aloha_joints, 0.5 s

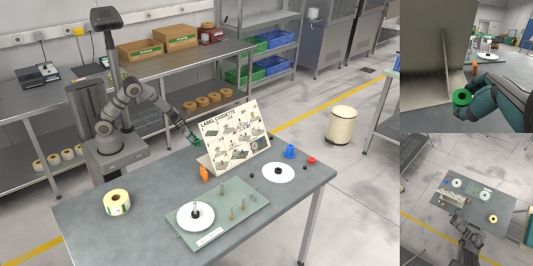R joints -65 36 16 110 94 -58 12, 295 430 80, 37 55 -75, 83 -56 0, 31, tips 13 18 104, 18 61 106, 3 61 105. Torso joints 579. Base. Camera 1472 -340 1062, -69 47 -55, 58 81 -4
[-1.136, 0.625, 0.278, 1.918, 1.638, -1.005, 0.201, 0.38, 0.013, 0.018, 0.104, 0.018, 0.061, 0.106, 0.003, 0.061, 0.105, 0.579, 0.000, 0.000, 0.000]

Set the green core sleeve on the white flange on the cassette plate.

[-1.017, 0.387, 0.230, 2.236, 1.520, -0.863, 0.274, 0.20, 0.014, 0.033, 0.101, 0.018, 0.051, 0.103, 0.004, 0.056, 0.104, 0.579, 0.000, 0.000, 0.000]
